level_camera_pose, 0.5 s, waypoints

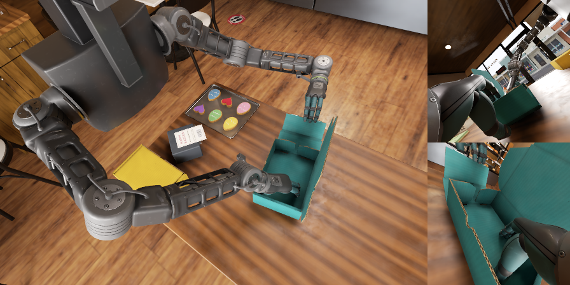R 103 823 340, 1 100 0, 99 -1 13, 96, tips 15 -12 123, 21 104 125, 4 107 125, -13 107 121. L 245 750 592, -24 69 -69, 24 73 64, 65, tips 15 -7 124, 21 -87 126, 4 -87 125, -13 -87 122. Base. Camera 839, -12 82 56, 99 14 0
R526706335501600500599499513096t500500500i500500500m500500500r500500500 L561687398476569431524573564065t500500500i500500500m500500500r500500500 B500500500

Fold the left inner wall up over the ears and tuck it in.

R524709335495600500599505513096i500501500m500496502 L555693380476565428529575559065
